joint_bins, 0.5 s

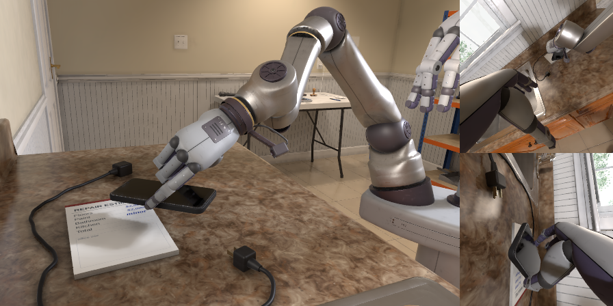R joints 4 34 97 -121 30 61, 702 -366 69, 28 -64 -71, 95 31 9, 39, tips 13 8 137, 26 95 139, 5 32 79, -11 28 70. L joints -47 20 92 -33 51 33, 463 -27 230, 0 0 -100, -90 43 0, 106, tips 17 12 136, 28 -115 137, 5 -116 138, -18 -116 134. Camera 1052 44 298, -75 -59 -30, -63 78 3

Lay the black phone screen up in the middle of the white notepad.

139 163 66 162 108 82 58 127 128 128 129 128 128 128 128 128 128 128 128 128 128 128 128 128 128 255 128 128 128 128 128 128 128 128 128 128 128 128
